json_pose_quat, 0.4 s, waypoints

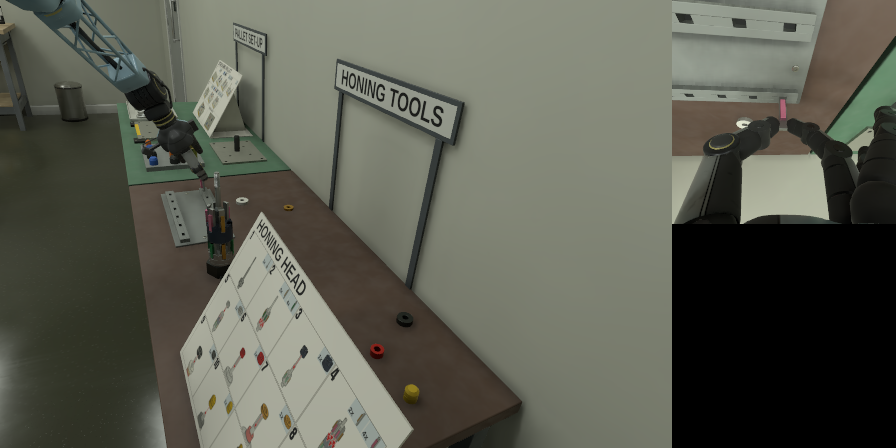R 896 102 82, 41 -22 -89, 57 82 6, 7, tips 0 -17 175, 30 118 163, 0 12 178, -30 118 163. Camera 15 -759 580, 80 36 -48, 45 -89 9
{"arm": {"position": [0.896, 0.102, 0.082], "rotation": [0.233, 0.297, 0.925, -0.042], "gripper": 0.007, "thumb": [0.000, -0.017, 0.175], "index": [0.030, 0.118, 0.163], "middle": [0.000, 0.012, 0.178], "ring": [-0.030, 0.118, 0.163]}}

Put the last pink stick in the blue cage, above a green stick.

{"arm": {"position": [0.887, 0.083, 0.113], "rotation": [0.211, 0.383, 0.898, -0.055], "gripper": 0.000, "thumb": [0.000, -0.007, 0.172], "index": [0.030, 0.105, 0.171], "middle": [0.000, -0.004, 0.171], "ring": [-0.030, 0.105, 0.171]}}
